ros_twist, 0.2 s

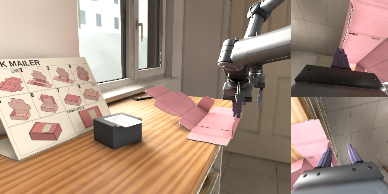R 224 -159 798, -1 17 -98, -100 -4 1, 50. L 250 82 805, 1 -42 -91, 100 4 0, 2. Base. Camera 135 974 1034, 49 -85 -20, -87 -50 0

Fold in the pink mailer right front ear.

right_twist: {linear: {x: 0.124, y: 0.075, z: -0.003}, angular: {x: 0.01, y: -0.04, z: 0.03}}
right_gripper: {position: 0.050}
left_twist: {linear: {x: 0.000, y: 0.000, z: 0.000}, angular: {x: 0.00, y: 0.00, z: 0.00}}
left_gripper: {position: 0.000}
cmd_vel: {linear: {x: 0.000, y: 0.000}, angular: {z: 0.00}}
